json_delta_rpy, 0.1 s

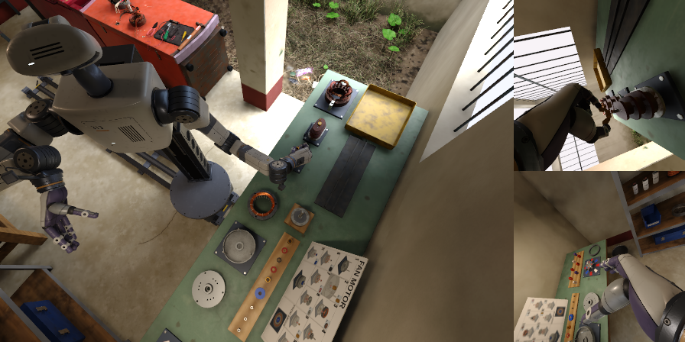R 454 -52 446, 53 73 -43, 66 -67 -33, 96, tips 15 -12 123, 21 106 124, 4 106 125, -13 107 122, -28 104 102. L 105 644 140, -86 10 -50, -12 -99 0, 23, tips 16 -21 124, 15 -73 125, 6 -44 68, -10 -41 60, -22 -40 55. Base. Camera 590 453 1082, -39 -1 -92, 8 100 -5

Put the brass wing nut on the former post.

{"left": {"position": {"x": 0.1, "y": 0.1, "z": -1.8}, "rotation": {"roll": 0.2, "pitch": -0.6, "yaw": 0.0}, "grip": 0.08}}
